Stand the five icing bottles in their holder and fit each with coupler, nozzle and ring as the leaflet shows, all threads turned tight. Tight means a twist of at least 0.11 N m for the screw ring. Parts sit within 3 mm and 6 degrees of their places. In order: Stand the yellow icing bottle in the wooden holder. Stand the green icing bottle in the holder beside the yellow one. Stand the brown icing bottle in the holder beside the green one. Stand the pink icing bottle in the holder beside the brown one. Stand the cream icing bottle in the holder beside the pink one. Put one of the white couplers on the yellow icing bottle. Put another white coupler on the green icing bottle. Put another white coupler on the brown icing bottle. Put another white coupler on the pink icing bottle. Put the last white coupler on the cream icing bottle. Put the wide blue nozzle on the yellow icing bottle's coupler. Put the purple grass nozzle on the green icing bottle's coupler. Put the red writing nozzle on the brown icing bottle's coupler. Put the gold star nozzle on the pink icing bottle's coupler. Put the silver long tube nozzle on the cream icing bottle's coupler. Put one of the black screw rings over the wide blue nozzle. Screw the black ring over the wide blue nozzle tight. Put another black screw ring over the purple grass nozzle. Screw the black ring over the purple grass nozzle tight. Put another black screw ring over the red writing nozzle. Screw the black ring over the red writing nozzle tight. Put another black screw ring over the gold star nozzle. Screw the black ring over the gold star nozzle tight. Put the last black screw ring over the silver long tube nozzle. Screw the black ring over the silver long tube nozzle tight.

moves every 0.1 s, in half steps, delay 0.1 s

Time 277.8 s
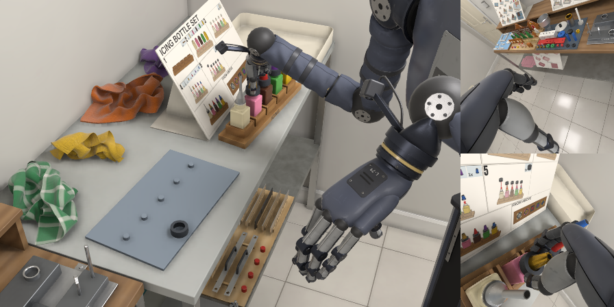C537 R518714607500600500500500600035t515521624i524571626m506571625r490542556l478541551e588691550 L539638383500600500590500544096t515512623i521394624m504394625r487393622l472396602e618620344

R500498500t500511498i499495499m500495499r500501500l500501500
Rt500504500i500498500m500498500l500501500
R501496498t500499500i500501500m500501500r500499500l500499500
R501496498500494500500t500498500i500502500m500502500r500499500l500499500
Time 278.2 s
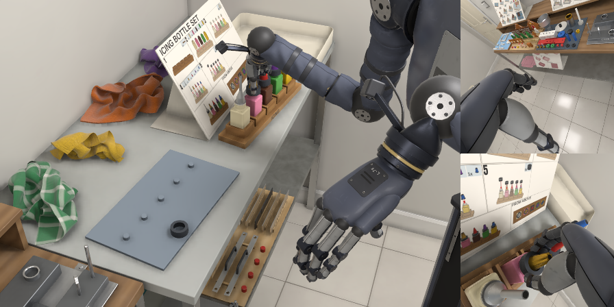C537 R518714607501600500500500600037t515520625i524571626m506572626r490543556l478542551e588691550 L539638383500600500590500544096t515512623i521394624m504394625r487393622l472396602e618620344

R501496498500456500500t500497500i500504500m500503500
R500498500500414500500t500496500i500504500m500504500
R504498500499394502500t500496500i500505500m500504500r500499502l500500503e606462561
R503498502499392502500t500498500i500503500r500499506l501499503
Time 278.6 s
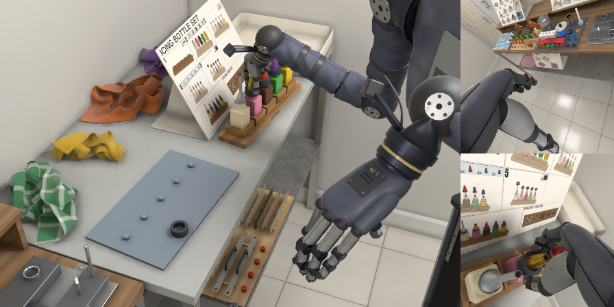C537 R518713607501600500459500591044t515517625i524576626m506576626r490541556l478541551e603687558 L539638382500600500590500544096t515512623i521394624m504394625r487393622l472396602e618620344

R501498503499392502500r500499505l501499506
R499500502499390502500l500500504
R497498501499390502500m501500500r500500502l500500502
R499498502499392502500r500500502l500500502e508420585
